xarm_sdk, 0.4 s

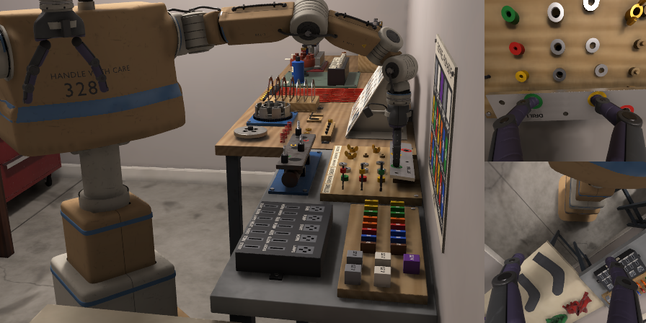R 279 -152 1175, 0 0 -100, 0 100 0, 126, tips 0 -74 146, 0 74 147. L 390 645 895, 0 0 -100, -68 74 0, 76, tips 0 46 146, 0 -46 146. Base. Camera 1426 -536 1403, -79 53 -31, 57 82 -3
right.set_servo_cartesian([278.6, -152.2, 1175.4, -179.8, -0.1, -180.0])
right.set_gripper_position(850)
right.move_thumb(0.0, -74.4, 146.1)
right.move_index(0.0, 73.7, 146.7)
left.set_servo_cartesian([389.8, 645.2, 895.2, -179.9, 0.0, -137.4])
left.set_gripper_position(512)
left.move_thumb(0.0, 46.2, 145.7)
left.move_index(0.0, -46.4, 146.2)
base.move(0.0, 0.0, 0.0)

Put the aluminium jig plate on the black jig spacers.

right.set_servo_cartesian([278.5, -153.0, 1175.3, -179.9, -0.1, -179.9])
right.move_index(0.0, 73.6, 146.8)
left.set_servo_cartesian([346.1, 603.3, 926.9, -180.0, 0.0, -137.4])
left.set_gripper_position(412)
left.move_thumb(0.0, 6.9, 135.9)
left.move_index(0.0, 8.7, 127.8)
